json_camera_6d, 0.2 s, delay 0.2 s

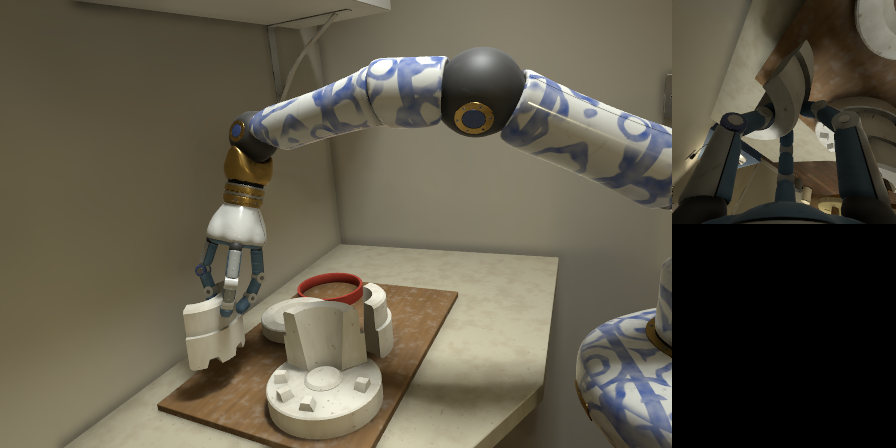R -167 118 683, -19 98 3, 94 19 -27, 28, tips 0 -15 149, 21 16 148, -19 15 147. Base. Camera 420, -11 -96 -27
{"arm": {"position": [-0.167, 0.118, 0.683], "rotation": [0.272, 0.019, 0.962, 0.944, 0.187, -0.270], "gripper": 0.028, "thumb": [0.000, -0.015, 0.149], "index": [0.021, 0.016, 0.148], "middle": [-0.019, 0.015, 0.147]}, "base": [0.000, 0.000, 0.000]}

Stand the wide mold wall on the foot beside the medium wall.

{"arm": {"position": [-0.168, 0.104, 0.663], "rotation": [-0.036, -0.063, 0.997, 0.980, 0.193, 0.048], "gripper": 0.013, "thumb": [0.000, 0.011, 0.134], "index": [0.012, -0.004, 0.141], "middle": [-0.011, -0.004, 0.140]}, "base": [0.000, 0.000, 0.000]}
